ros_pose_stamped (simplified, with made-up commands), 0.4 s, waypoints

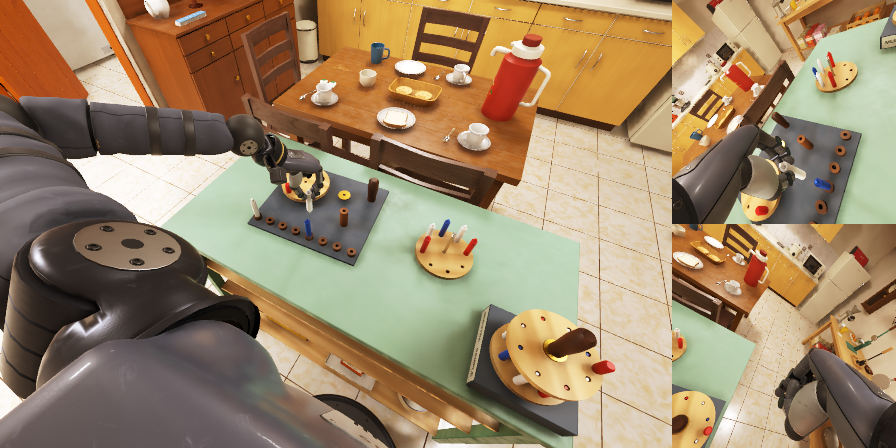R 530 -275 405, 0 0 -100, 100 0 0, 0, tips 21 44 80, 18 48 125, 6 44 75, -10 40 66, -23 39 60. L 440 401 166, 0 0 -100, -93 36 0, 6, tips 15 -37 124, 24 -57 125, 6 -58 125, -10 -42 56, -22 -41 51. Base. Head 39 52. Camera 109 47 671, 47 38 -79, 63 -78 0
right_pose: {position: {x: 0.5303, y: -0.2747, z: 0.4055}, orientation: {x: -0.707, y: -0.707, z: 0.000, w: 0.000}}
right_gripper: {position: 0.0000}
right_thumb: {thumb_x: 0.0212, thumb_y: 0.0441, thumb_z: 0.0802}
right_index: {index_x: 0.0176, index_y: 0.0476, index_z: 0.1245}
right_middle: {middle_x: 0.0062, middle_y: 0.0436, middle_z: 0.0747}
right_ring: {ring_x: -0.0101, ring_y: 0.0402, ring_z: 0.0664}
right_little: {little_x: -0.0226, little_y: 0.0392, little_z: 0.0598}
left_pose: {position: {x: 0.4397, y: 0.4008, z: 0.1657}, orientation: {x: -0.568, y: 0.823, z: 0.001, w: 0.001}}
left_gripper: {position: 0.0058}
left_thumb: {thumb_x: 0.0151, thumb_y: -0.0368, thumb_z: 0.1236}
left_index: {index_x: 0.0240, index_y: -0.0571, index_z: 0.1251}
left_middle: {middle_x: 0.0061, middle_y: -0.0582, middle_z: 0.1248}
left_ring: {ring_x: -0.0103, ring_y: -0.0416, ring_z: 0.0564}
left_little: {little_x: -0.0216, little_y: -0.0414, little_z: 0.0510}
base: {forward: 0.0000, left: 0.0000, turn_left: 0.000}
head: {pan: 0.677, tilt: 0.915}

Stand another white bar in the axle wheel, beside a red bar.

right_pose: {position: {x: 0.5301, y: -0.2750, z: 0.4054}, orientation: {x: -0.707, y: -0.707, z: 0.000, w: 0.000}}
right_thumb: {thumb_x: 0.0209, thumb_y: 0.0438, thumb_z: 0.0804}
right_index: {index_x: 0.0173, index_y: 0.0480, index_z: 0.1241}
right_middle: {middle_x: 0.0064, middle_y: 0.0430, middle_z: 0.0748}
right_ring: {ring_x: -0.0102, ring_y: 0.0406, ring_z: 0.0669}
right_little: {little_x: -0.0223, little_y: 0.0383, little_z: 0.0605}
left_pose: {position: {x: 0.4795, y: 0.3050, z: 0.1663}, orientation: {x: -0.536, y: 0.844, z: -0.002, w: 0.001}}
left_gripper: {position: 0.0000}
left_thumb: {thumb_x: 0.0162, thumb_y: -0.0501, thumb_z: 0.1187}
left_index: {index_x: 0.0224, index_y: -0.0496, index_z: 0.1222}
left_middle: {middle_x: 0.0056, middle_y: -0.0514, middle_z: 0.1217}
left_ring: {ring_x: -0.0104, ring_y: -0.0427, ring_z: 0.0558}
left_little: {little_x: -0.0210, little_y: -0.0409, little_z: 0.0513}
